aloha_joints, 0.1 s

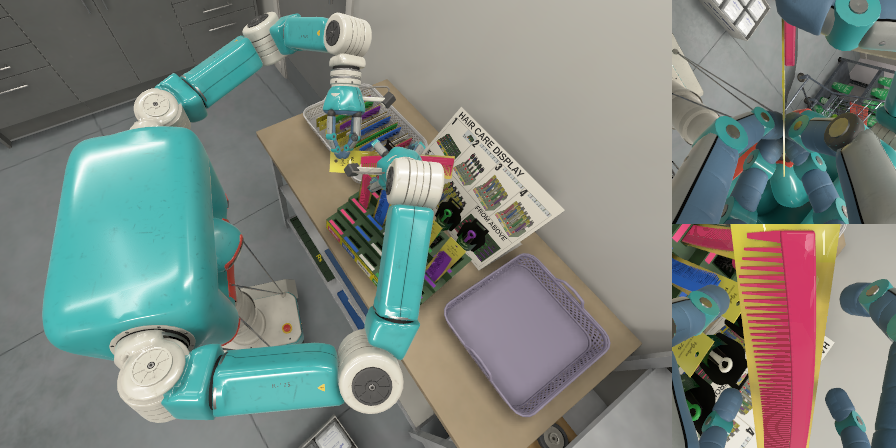R joints 86 31 -37 86 88 -79 41, 506 24 443, 21 67 -71, 81 28 51, 84, tips 0 -48 123, 49 0 123, 0 49 123, -49 0 123. L joints 87 54 -47 96 -51 79 9, 409 71 450, -18 -69 -70, 56 -66 50, 0, tips 0 6 122, 6 0 123, 0 -6 123, -6 0 122. Torso joints 504. Base. Camera 276 -353 981, 14 44 -89, 97 -23 4
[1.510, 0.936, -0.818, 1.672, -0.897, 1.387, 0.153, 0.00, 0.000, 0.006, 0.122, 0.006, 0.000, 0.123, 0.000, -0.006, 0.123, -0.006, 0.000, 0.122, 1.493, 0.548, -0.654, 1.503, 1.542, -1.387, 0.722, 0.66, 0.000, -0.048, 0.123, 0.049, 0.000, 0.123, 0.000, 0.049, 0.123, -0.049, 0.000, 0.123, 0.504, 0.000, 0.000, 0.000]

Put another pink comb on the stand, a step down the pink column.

[1.510, 0.936, -0.817, 1.673, -0.898, 1.387, 0.152, 0.00, 0.000, -0.012, 0.109, -0.023, -0.001, 0.098, 0.000, 0.024, 0.097, 0.022, -0.001, 0.100, 1.492, 0.544, -0.656, 1.501, 1.538, -1.382, 0.722, 0.60, 0.000, -0.043, 0.123, 0.044, 0.000, 0.123, 0.000, 0.044, 0.123, -0.044, 0.000, 0.123, 0.504, 0.000, 0.000, 0.000]
